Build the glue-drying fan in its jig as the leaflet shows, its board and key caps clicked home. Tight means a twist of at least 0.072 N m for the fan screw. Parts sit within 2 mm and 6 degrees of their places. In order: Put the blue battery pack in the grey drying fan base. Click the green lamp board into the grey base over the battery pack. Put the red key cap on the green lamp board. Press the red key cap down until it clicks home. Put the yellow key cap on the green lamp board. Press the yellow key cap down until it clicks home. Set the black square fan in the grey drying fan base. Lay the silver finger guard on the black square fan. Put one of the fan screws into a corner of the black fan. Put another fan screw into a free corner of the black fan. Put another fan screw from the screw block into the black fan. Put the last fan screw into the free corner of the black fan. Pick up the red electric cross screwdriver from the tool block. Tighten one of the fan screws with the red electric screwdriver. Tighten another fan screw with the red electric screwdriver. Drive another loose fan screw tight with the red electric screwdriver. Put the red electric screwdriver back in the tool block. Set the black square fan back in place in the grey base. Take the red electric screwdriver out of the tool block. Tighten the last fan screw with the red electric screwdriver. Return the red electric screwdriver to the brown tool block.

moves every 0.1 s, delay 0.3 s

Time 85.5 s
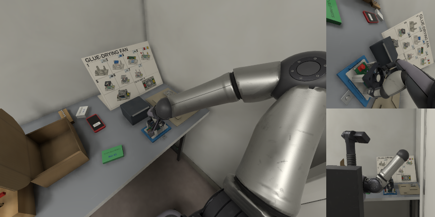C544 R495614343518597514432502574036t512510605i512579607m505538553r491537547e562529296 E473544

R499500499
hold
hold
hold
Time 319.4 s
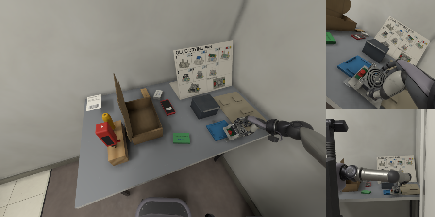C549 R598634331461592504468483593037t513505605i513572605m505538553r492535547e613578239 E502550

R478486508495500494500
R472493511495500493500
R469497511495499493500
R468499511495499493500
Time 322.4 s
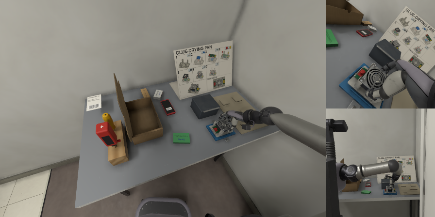C549 R581635337476597491465500594038t514505605i513572605m505538553r492536546e610564253 E502550

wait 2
R499499500
hold
R498499500t499519498
R498500500
R499501500
R499502500
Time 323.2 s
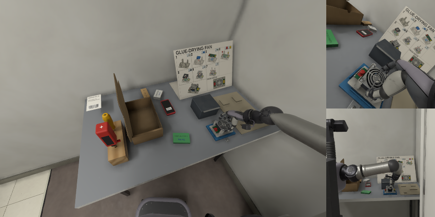C549 R581635337476597491465500594038t514505605i513572605m505538553r492536546e610564253 E502550

R499502500
R499503500
hold
hold
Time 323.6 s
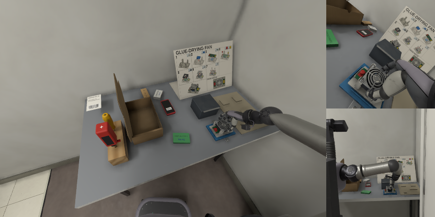C549 R581635337476597491465500594038t514505605i513572605m505538553r492536546e610564253 E502550

R499499500
hold
hold
hold
hold
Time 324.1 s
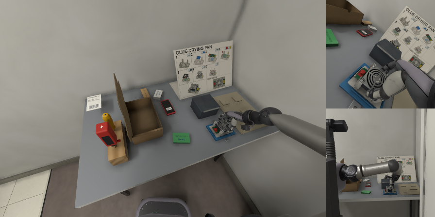C549 R581635337476597491465500594038t513505604i513571605m505538553r492536546e610564253 E502550

hold
Rt499514499i501488499
Rt499505500i500496500
Rt500499500i500501500
Rt500498500i500502500
Rt500497500i500503500
Rt500496500i500504500
Rt500493500i500508500m500499504r500499504
Rt500496500i500507500m500500505
Rm500500505r500499504
Rm500500505r500499505
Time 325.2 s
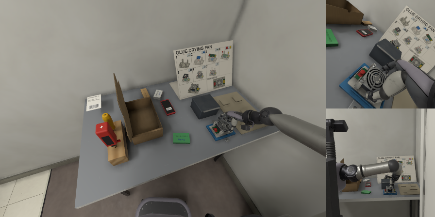C549 R581635337476597491465500594045t513499604i513576605m505538553r492536547e610564253 E502550

Rm500499504
Rm500499503r500499504
R499499500m500500502
R499498500r500500501
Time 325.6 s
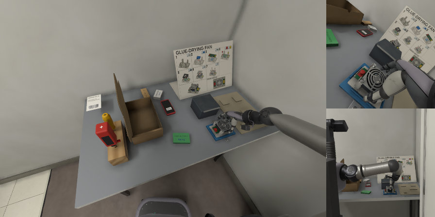C549 R581635337476597491465500594051t513496604i512582605m505537560r492534553e610564253 E502550

hold
R499495500
R499493500
R499488499
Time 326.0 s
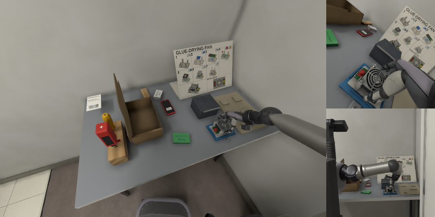C549 R581635337476597491465500594051t513496604i512582605m505537562r492534555e610564253 E502550

R499485499
R500483499
R500485500
R499489500
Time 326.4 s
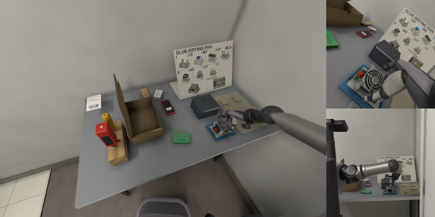C549 R581632337476597491465500594051t513496604i512582605m505537562r492534555e610563252 E502550

hold
hold
hold
hold
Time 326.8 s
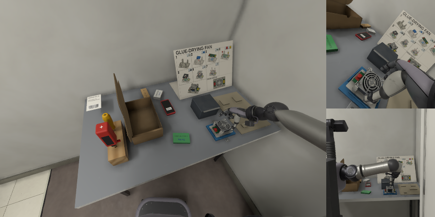C549 R581628337476597491465500594051t513496604i512582605m505537562r492534555e610562251 E502550

Ri500501500m500500501
Rt500498500i502502500m500500510r500499504
Rt500496500i503504500m499508527r499500520
Rt500494499i504505499m498532539r498522542
Ri504504499m499550531r498552541
Rm500544514r499550524
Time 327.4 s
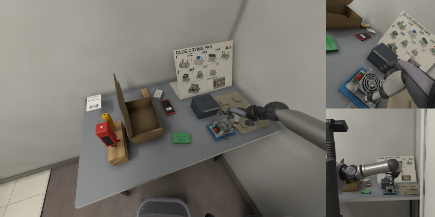C549 R581628337476597491465500594055t513494604i514585605m505537575r491532562e610562251 E502550

Rm500523502r500535504
Rm500509499r500515498
hold
R493495497501498499500t500508501i500492501m500492500r500492499
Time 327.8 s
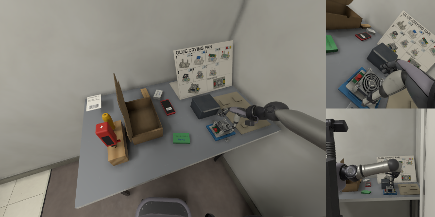C549 R581628337476597491465500594081t513490603i518588605m504587606r490583603e610562251 E502550

R481487493501494499500t500511501i500489501m500488500r500488500
R467478487502488499500t500507501r500495500
R454471482502484498500t500505500i500499499r500497500
R447468479502481498500i500500499
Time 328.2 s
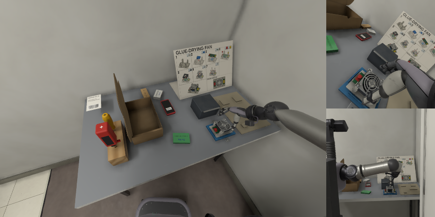C549 R579627336477597491463500593072t513497604i518580607m503582606r490581602e610562250 E502550

R443467477502480498500t500504500i500501500m500499500
R442467477503479498500t500501500i500499500
R442467476503479498500e494484505
R442467476502479498500
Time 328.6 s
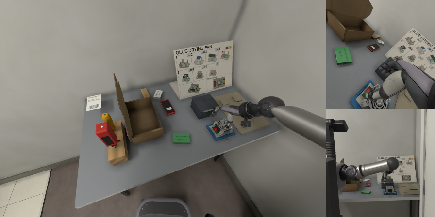C549 R563617330481598489445499583063t513502605i518578606m503577605r490578602e609558249 E502550

R442467476502479498500
R442467477502479498500
R442467477503480498500
R442467477503480498500
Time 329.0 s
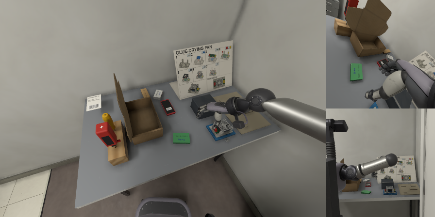C549 R543606322487599489426498567063t513502605i518577606m503577605r490578602e606550251 E502550

R442467476503480499500
R442467477502479499500
R442468476502479499500
R442468477502479498500
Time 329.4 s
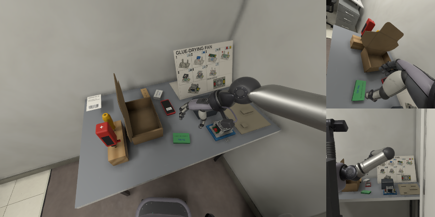C549 R524594314493599490412498548063t513502605i518577606m503577605r490578602e600540257 E502550

R441468477502479498500
R439473481503479499500
R436481486503479499500e456486533
R433491494503479500500
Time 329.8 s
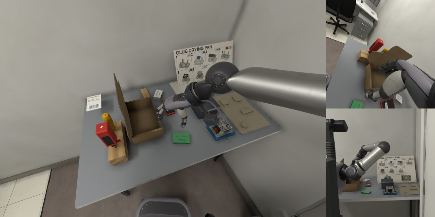C549 R505583306498600491403500525063t513502605i518577606m503577605r490578602e589531264 E502550

R431500500503479500500
R431507505503479501500
R431510507503479501500
R434511508503480502500
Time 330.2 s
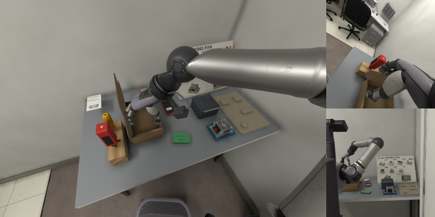C549 R484579303501600495400501500063t513502605i518577606m503577605r490578602e572527276 E502550

R439510507503482501500
R451511506503485501500
R466513504502490501500
R480512502502494501500
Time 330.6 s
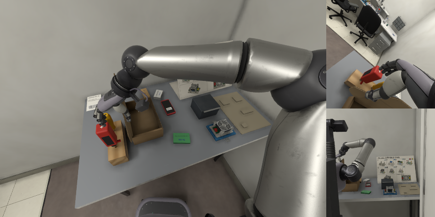C549 R461582306501600498403500476063t513502605i518577606m503577605r490578602e551531288 E502550

R491508501
hold
hold
hold
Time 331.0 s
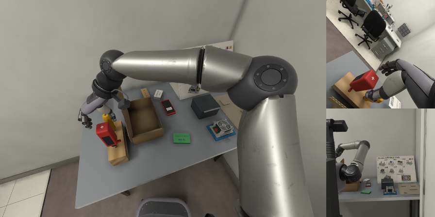C549 R452586307501600500406500467063t513502605i518577606m503577605r490578602e542535291 E502550

hold
hold
hold
hold
R501500499
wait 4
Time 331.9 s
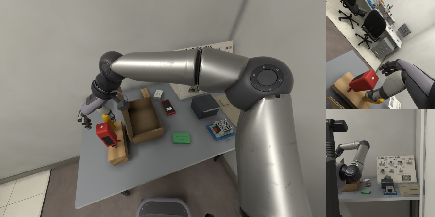C549 R452587307500600500406500467063t513502605i518577606m503577605r490578602e542535291 E502550

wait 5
R498503494505501502500
R496508488510502504500
R496517487511502504500
R497525489508501503500
R499531494
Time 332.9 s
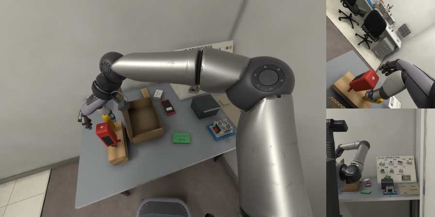C549 R452587306499600503405500468063t513502605i518577606m503577605r490578602e543533290 E502550

R499532498
R500528499501500500500
R500522499
R500514499
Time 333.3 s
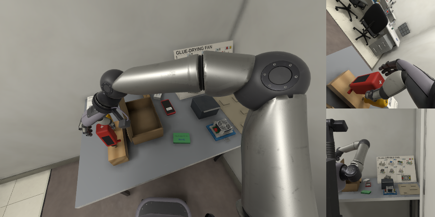C549 R451596304496599512405500469063t513502605i518577606m503577605r490578602e543533290 E502550

hold
hold
hold
hold
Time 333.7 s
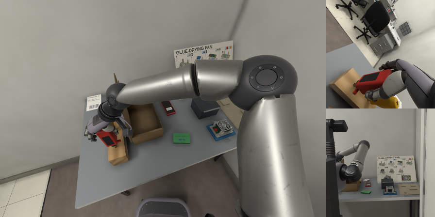C549 R451603304496599512405500469063t513502605i518577606m503577605r490578602e542534291 E502550

Rt500505500i500497500m500495500r500495500
hold
Ri500497500m500495500r500495500
Rt499504500i500497500m500495500r500495500
Rt499504500m500495500r500495500
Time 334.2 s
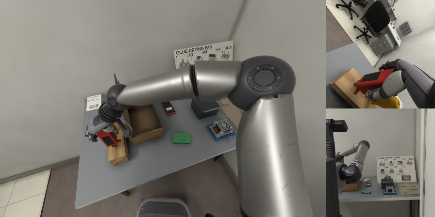C549 R451603304496599512405500469056t513505605i518575606m503573605r490574602e542534291 E502550

Rt500504500i500497500m500495500r500495500
Rt500504500i500497500m500495500r500495500
Rt500504500i500497500m500495500r500495500
Rt500499500i500497500m500494500r500495500
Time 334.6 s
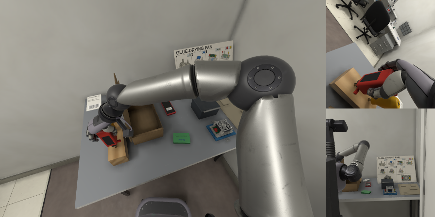C549 R451603304496599512405500469048t512509605i518572606m504567606r490569602e542534291 E502550

Ri500496500m500495500r500495500
Ri500496500m500500499r500495500
Ri500495500r500495500
Ri500494500r500498500
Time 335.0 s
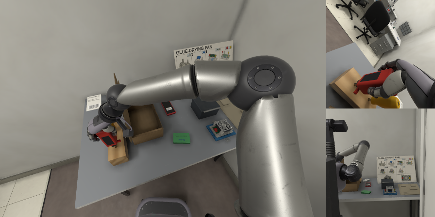C549 R451603304496599512405500469043t513509605i518568606m504562606r490562602e542534291 E502550

Ri500494500r500501500
Ri500493500
hold
Rt501512499i500493498m500498500r500498500
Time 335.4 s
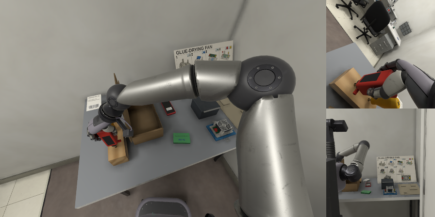C549 R451603304496599512405500469042t513508605i518561606m504563605r490560602e542534291 E502550

Rt501523496i499489496m500495499r500497499
Rt502531493i499484495m500492498r500496499
Ri499483495r500495499
Rt502530492i500480494m500492498r500496499
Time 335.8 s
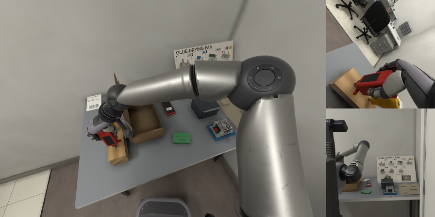C549 R451603304496599512405500469038t513510604i518560606m504561605r490560602e542534291 E502550

hold
Rr500496499
hold
hold
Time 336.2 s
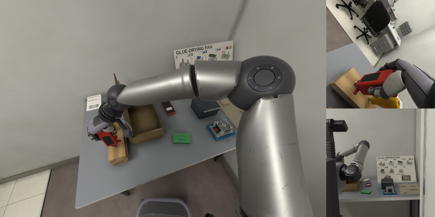C549 R451603304496599512405500469036t513511604i518560605m503560604r490560602e542534291 E502550

R499494499
R499489499
R499482500
R500476500
R500471499
R500469499
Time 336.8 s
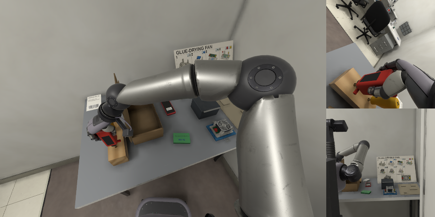C549 R451601303496599512405500469036t513511604i519560606m503560605r489560602e542533290 E502550

R500466499
R500464499
R500460499
R500456499
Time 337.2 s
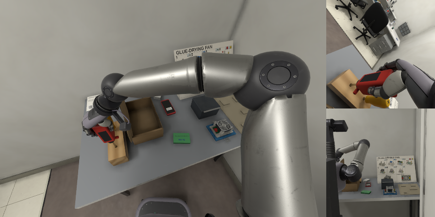C549 R451592304496599512405500469036t513511604i519560606m503560605r489560602e544531288 E502550

R500447499e500491492
R501440498
R509438494500501500500
R520443488
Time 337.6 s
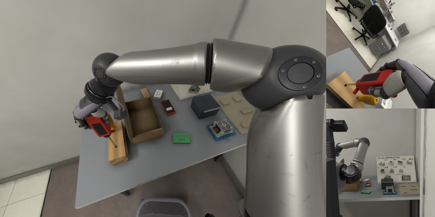C549 R451579304496599512405500469036t513511604i519560606m503560605r489560602e544527285 E502550

R535455481500502500500
R547467475500503500500
R555477471500504500500
R557482470500504500500
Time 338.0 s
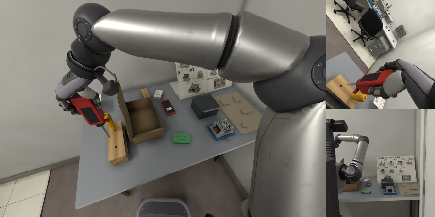C549 R455559302496599512405500470036t513511604i519560606m503560605r489560602e549522280 E502550

R558484469500504500500
R557485470500504499500
R558486471500504499500
R559489476500504499500e550518472
